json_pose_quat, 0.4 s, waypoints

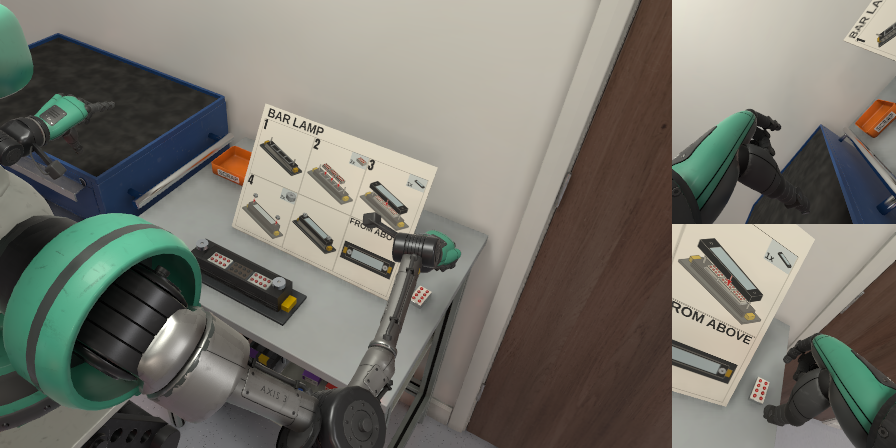R 582 -343 117, 15 10 -98, 98 -12 14, 45, tips 15 6 124, 15 88 126, 6 44 74, -10 40 66, -22 39 60. L 438 382 245, 66 25 -71, -75 17 -64, 72, tips 15 12 123, 15 -106 124, 6 -44 75, -10 -40 66, -21 -39 60. Base. Camera -199 -571 939, 65 36 -67, 52 -85 5
{"right": {"position": [0.582, -0.343, 0.117], "rotation": [0.013, 0.743, 0.663, 0.093], "gripper": 0.045, "thumb": [0.015, 0.006, 0.124], "index": [0.015, 0.088, 0.126], "middle": [0.006, 0.044, 0.074], "ring": [-0.010, 0.040, 0.066], "little": [-0.022, 0.039, 0.060]}, "left": {"position": [0.438, 0.382, 0.245], "rotation": [0.354, -0.627, 0.679, -0.144], "gripper": 0.072, "thumb": [0.015, 0.012, 0.123], "index": [0.015, -0.106, 0.124], "middle": [0.006, -0.044, 0.075], "ring": [-0.010, -0.040, 0.066], "little": [-0.021, -0.039, 0.060]}, "base": [0.000, 0.000, 0.000]}

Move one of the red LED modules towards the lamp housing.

{"right": {"position": [0.604, -0.368, 0.068], "rotation": [0.001, 0.738, 0.675, 0.003], "gripper": 0.036, "thumb": [0.015, 0.009, 0.125], "index": [0.015, 0.085, 0.126], "ring": [-0.010, 0.041, 0.066], "little": [-0.021, 0.039, 0.060]}, "left": {"position": [0.437, 0.382, 0.245], "gripper": 0.071, "index": [0.016, -0.106, 0.124], "middle": [0.006, -0.043, 0.075], "little": [-0.021, -0.039, 0.059]}}
